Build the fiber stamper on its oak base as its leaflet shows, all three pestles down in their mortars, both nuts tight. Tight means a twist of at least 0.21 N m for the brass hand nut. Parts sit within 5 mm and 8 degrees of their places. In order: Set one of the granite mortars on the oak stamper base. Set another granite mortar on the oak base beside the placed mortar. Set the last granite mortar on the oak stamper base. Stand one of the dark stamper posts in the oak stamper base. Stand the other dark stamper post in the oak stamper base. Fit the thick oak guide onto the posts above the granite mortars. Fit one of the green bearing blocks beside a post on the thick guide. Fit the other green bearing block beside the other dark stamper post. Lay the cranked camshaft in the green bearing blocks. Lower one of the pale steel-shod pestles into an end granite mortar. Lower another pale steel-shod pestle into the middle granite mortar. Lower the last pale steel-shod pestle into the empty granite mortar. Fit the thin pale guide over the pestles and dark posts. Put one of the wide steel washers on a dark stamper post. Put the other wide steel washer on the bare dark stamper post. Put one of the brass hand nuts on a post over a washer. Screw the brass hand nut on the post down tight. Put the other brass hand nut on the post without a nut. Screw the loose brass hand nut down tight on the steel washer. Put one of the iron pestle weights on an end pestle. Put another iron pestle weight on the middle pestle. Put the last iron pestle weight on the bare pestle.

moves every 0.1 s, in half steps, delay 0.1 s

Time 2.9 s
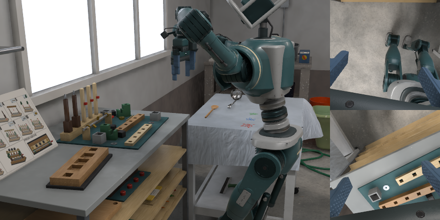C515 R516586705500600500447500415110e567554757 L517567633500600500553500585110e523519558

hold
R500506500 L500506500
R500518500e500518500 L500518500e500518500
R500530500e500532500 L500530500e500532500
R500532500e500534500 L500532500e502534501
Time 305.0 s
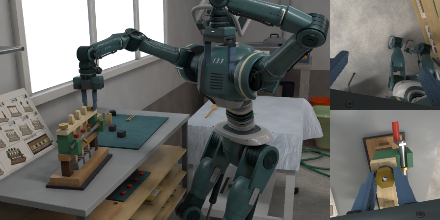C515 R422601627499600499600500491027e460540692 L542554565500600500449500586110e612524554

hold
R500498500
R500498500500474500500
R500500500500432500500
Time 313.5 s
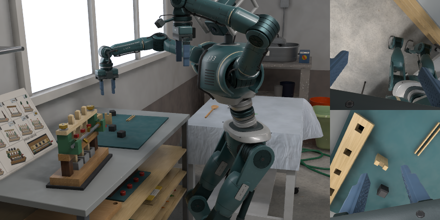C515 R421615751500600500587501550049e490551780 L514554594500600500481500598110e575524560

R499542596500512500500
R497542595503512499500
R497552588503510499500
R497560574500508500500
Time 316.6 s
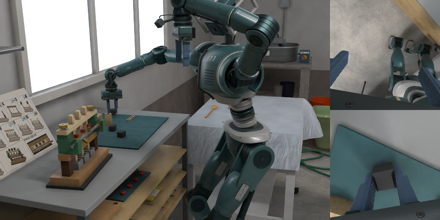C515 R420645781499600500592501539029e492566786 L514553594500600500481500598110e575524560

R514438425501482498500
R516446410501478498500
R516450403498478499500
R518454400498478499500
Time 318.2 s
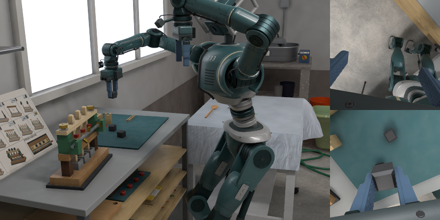C515 R435604699499600501547500588029e482543757 L514554594500600500481500598110e575524560

R518454402498478499500
R518454402498478499500
R517456401500478500500
R517456401500478500500e503482412
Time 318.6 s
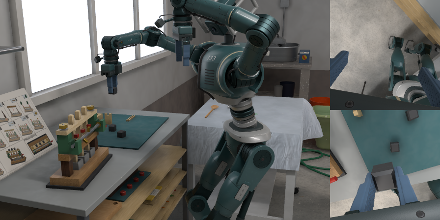C515 R438594677500600501532500595029e480540740 L514554594500600500481500598110e575524560

R516456406499478502500
R514464423499482502500
R509474443500486500500
R505486471500492500500
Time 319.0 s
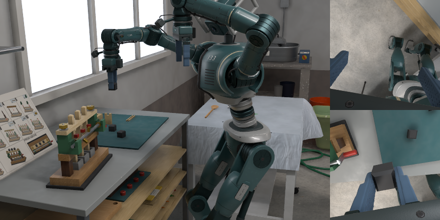C515 R441587661499600500520500598029e481537727 L514554594500600500481500598110e575524560

R503496490
hold
hold
hold
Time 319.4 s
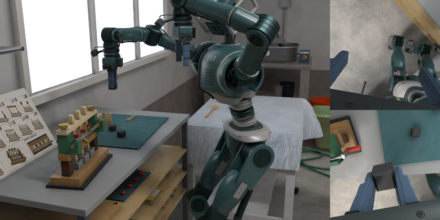C515 R442586659499600500517500598029e482537723 L514554594500600500481500598110e575524560

B501502500
B504506500
B506511500
B508515500
B511519500
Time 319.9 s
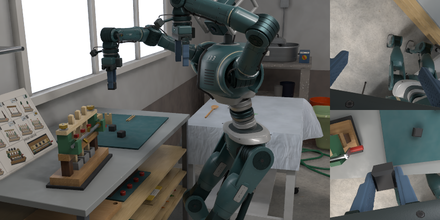C515 R441586656499600500518500598029e480537718 L512553591500600500481500598110e574524556

B513523500
R498500499 B515526500
B516528500
B518531500
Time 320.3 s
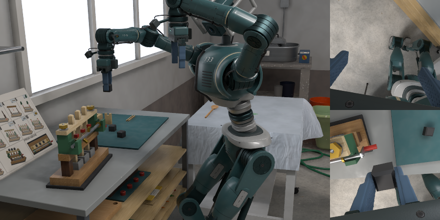C515 R437586646499600500518500598029e477537710 L509554581500600500481500598110e571524547

B519534500
B521536500
B521537500
B522538500
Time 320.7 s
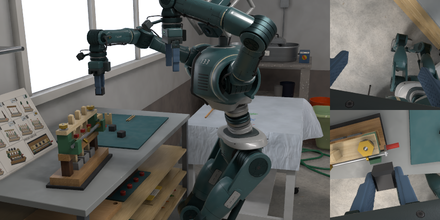C515 R431586628499600500518500598029e470537690 L503554563500600500481500598110e564524527

B522538500
B522538500
B521537500
B520535500
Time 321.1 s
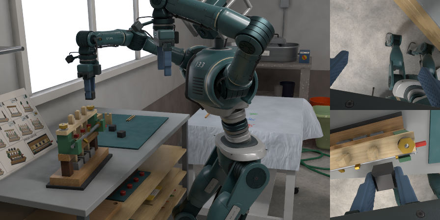C515 R425586612499600500518500598029e465537676 L497554547500600500481500598110e559524514

B520534501
B519532501
B517530500
B515527499
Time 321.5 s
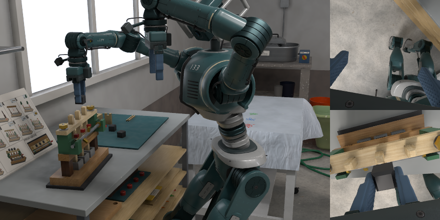C515 R419586594499600500517500598029e458537656 L491554529500600500481500598110e552524494

B513523500
B511520500
B509516500
B507512500
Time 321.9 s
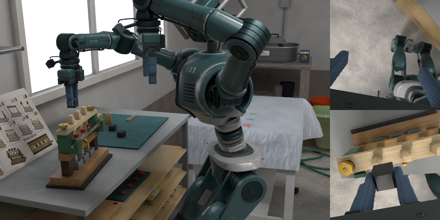C515 R415586584499600500517500598029e455537647 L487554519500600500481500598110e549524484

B504507500
hold
hold
hold
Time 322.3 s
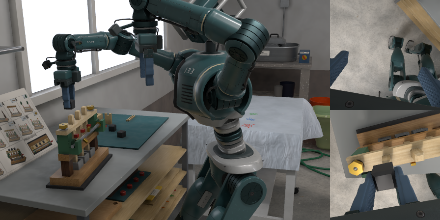C515 R414586581499600500517500598029e454537645 L486554516500600500481500598110e548524482

hold
hold
R499510502
R498518503
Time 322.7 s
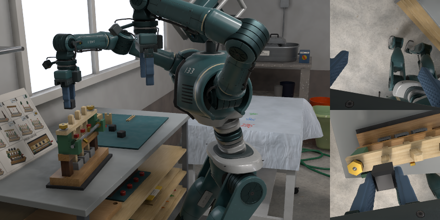C515 R414586581499600500517500598029e454537645 L486554516500600500481500598110e548524482

R499514502
hold
hold
hold
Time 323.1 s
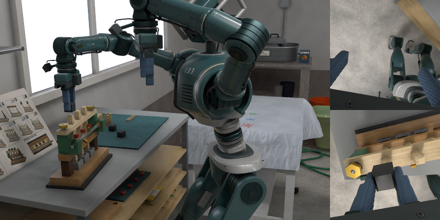C515 R414589581499600500517500598029e454538646 L486554516500600500481500598110e548524482

hold
R499500502
R501498503
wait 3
R500508500
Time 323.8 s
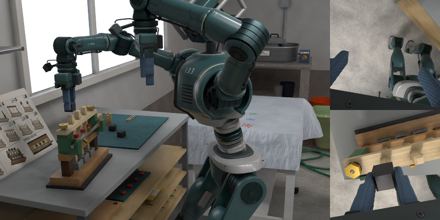C515 R414589582499600500517500598029e454538646 L486554516500600500481500598110e548524482

R499518502
R499520502
R500518500
R501518498
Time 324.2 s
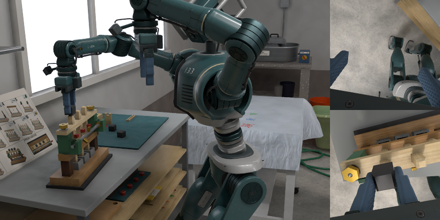C515 R414593582499600500517500598029e453540647 L486554516500600500481500598110e548524482

R500516500
R500516500
R500514500
R500508500
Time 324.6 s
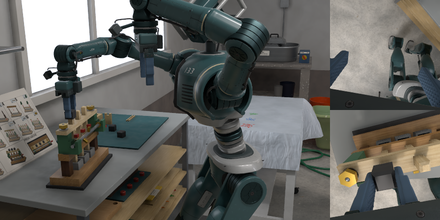C515 R414596582499600500517500598029e452541647 L486554516500600500481500598110e548524482

hold
hold
R500502500501500498515
R500502500500500500512
R500502500500500500500
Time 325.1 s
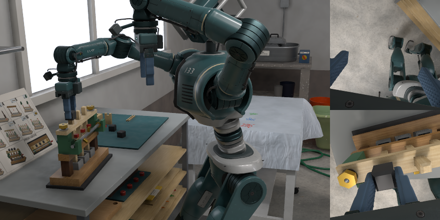C515 R414597582500600500518500598034e452542647 L486554516500600500481500598110e548524482

hold
R502484501
R502456501
R505440516500502500508
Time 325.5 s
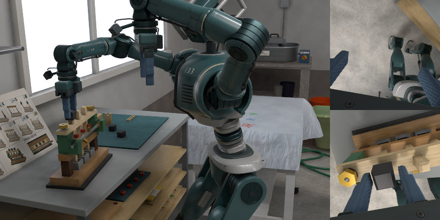C515 R414594582500600500518500598041e452541647 L486554516500600500481500598110e548524482

R513444546500504500500
R520464575500506500500
R525490594498508499500
R527508603498508499500
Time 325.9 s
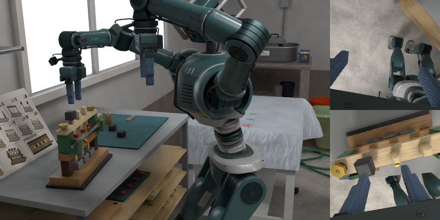C515 R417585593499600500521500598049e454535656 L486554516500600500481500598110e548524482

R528514605501508498500
R529514604501508498500
R529516604501508498500e532502598
R527518603501510498500
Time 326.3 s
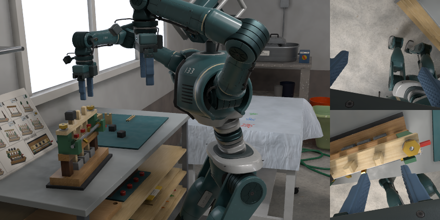C515 R423587616499600499527501596049e458535680 L486554516500600500481500598110e548524482

R527520603501510498500
R528526601501508498500
R526536597501508498500
R524546592502508501500
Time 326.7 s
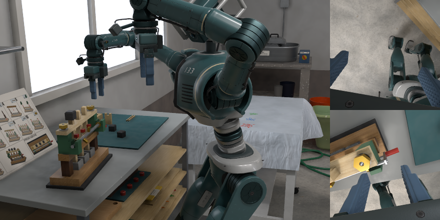C515 R429592638500600500533500594049e467539701 L486554516500600500481500598110e548524482

R524556587502506501500
R524560584501506498500
R524562584501508498500
R524564584501508498500
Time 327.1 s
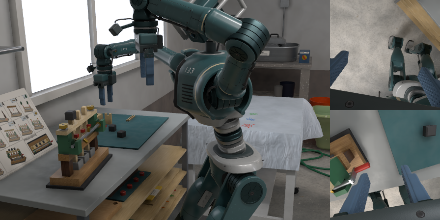C515 R435606659500600500539500592049e481552720 L486554516500600500481500598110e548524482

R524562584500506500500
R522562583500506500500
R522562583500508500500
R522568579501508498500
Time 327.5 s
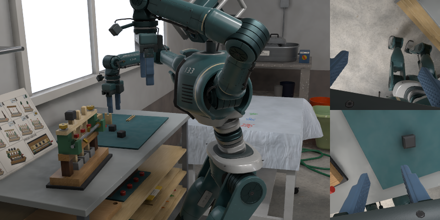C515 R440618675500600500543500590049e491561728 L486554516500600500481500598110e548524482

R520574571503506499500
R514574552502504501500
R508564527
R503544511
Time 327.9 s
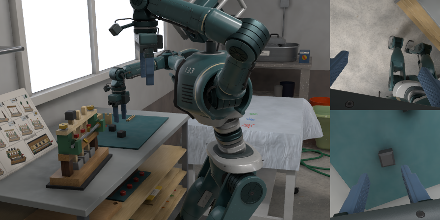C515 R443634689500600500547500588049e503569732 L486553516500600500481500598110e548524482

R501520503
hold
hold
hold
R498520499
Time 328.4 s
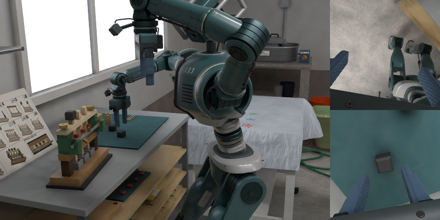C515 R444638689500600500547500588049e504570733 L486554516500600500481500598110e548523482

R498540499502502501500
R498550499
R498548499
R500538500
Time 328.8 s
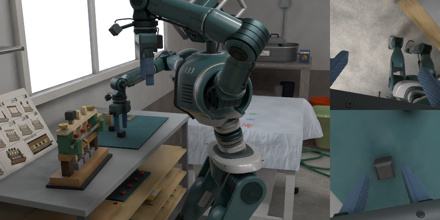C515 R443646689500600501547499588049e501569732 L486554516500600500481500598110e548523482

R499524502
R500510500
hold
hold
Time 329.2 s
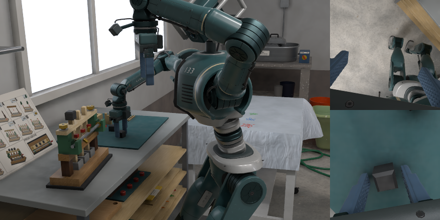C515 R443651689500600501547499588049e500569731 L486554516500600500481500598110e548523482

R500500500500500500469
hold
hold
hold
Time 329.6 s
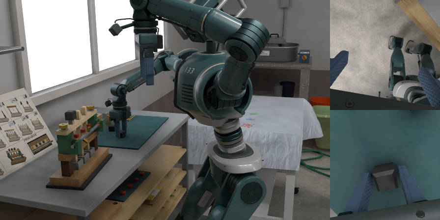C515 R443651689500600501547499588037e500569731 L486554516500600500481500598110e548523482

hold
hold
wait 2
R499470497
R498440487
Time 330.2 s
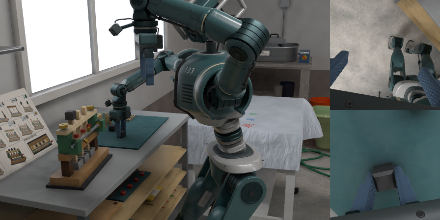C515 R443651689500600501547499588029e500569731 L486554516500600500481500598110e548523482

R489422466500496500500
R483416445500494500500
R478418433500492500500
R479424428500492500500
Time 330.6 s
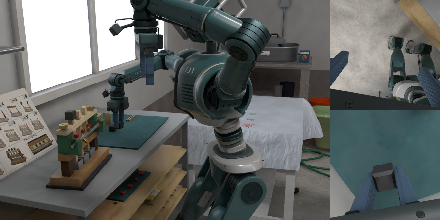C515 R441633680499600501545499589029e495566729 L486554516500600500481500598110e548523482

R479424424498494499500
R479424424498494499500
R478424425500492500500
R478426425500492500500
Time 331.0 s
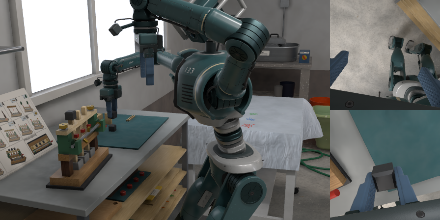C515 R436617664500600501540500592029e482558722 L486554516500600500481500598110e548523482

R478426425500492500500
R478426425500494500500
R479424424500494500500
R479428424500492500500e458452435
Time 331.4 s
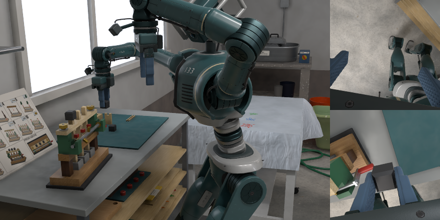C515 R432603650500600501535499594029e473551713 L486554516500600500481500598110e548523482

R475438417500492500500e459454426
R473450409500492500500e458462419
R472462404499490502500e460470413
R471470401497490501500e463476408
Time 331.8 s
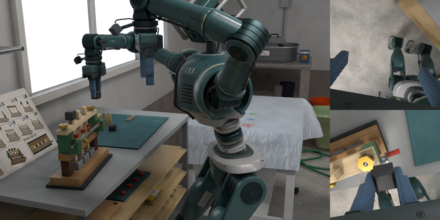C515 R427589632500600501530499595029e463542697 L486554516500600500481500598110e548524482

R471474401498490499500
R472476399500490500500
R471486401499490502500
R473502409499492502500
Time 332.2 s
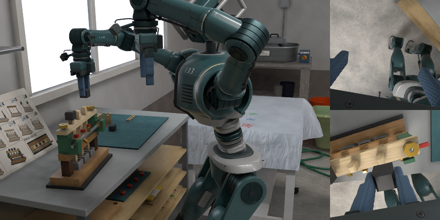C515 R420583610501600501522499597029e455537675 L486553516500600500481500598110e548524482

R481526441499494502500
R491542474
R496532495
R499512502
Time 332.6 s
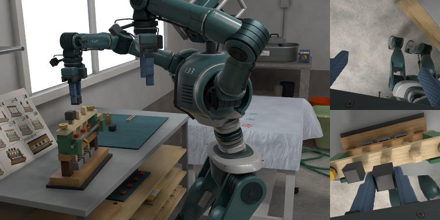C515 R416587596500600501518499598029e452540662 L486554516500600500481500598110e548524482

hold
hold
R501510503
R501520503
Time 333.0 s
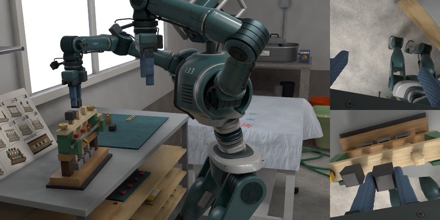C515 R416589596500600500518500598029e452541662 L486554516500600500481500598110e548524482

R501524503502498501500
R502522501
R501522498499500502500
R500520500
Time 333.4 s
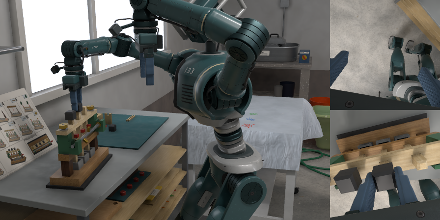C515 R417594596499600501517499599029e451543664 L486554516500600500481500598110e548524482

hold
R500502500
hold
hold
R500502500501500498515
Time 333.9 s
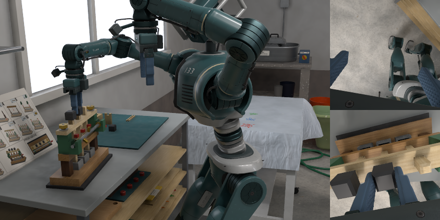C515 R417596596499600500517500598029e451544664 L486554516500600500481500598110e548524482

R500502500500500500512
R500500500500500500500
hold
R500484500
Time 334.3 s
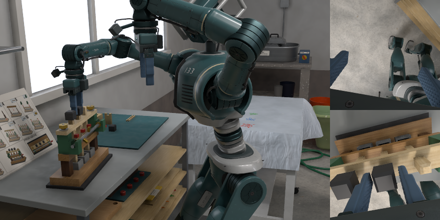C515 R416597597499600501517500598041e451544664 L486554516500600500481500598110e548524482

R500454500
R503440520500508500509
R505446551500520500500
R509468581500532500500
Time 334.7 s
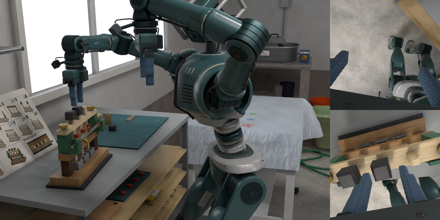C515 R417587599499600501522499598048e452540665 L487554516500600500481500598110e548524482

R510496600500538500500e523490589
R511516607500542500500
R510524604500542500500
R510530604501542498500
